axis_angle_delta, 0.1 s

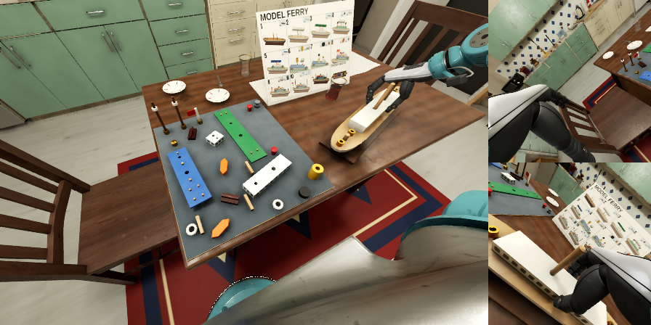R 448 -640 92, -1 2 -100, 97 26 0, 44, tips 15 17 124, 20 75 125, 5 76 125. L 417 380 400, 0 0 -100, -100 0 0, 96, tips 15 12 123, 21 -106 124, 4 -106 125. Base. Head -26 54. Camera 203 -31 438, 53 -25 -81, -43 -90 0

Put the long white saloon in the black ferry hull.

right position: 0.0 0.0 0.0; rotation: 0.19 0.44 -0.88 0.2; gripper: 3.1; thumb: 0.0 -0.1 0.0; index: 0.0 0.0 0.0; middle: 0.0 0.0 0.0
left position: 0.0 0.0 0.0
base: 0.0 0.0 0.0
head: 0.1 0.0
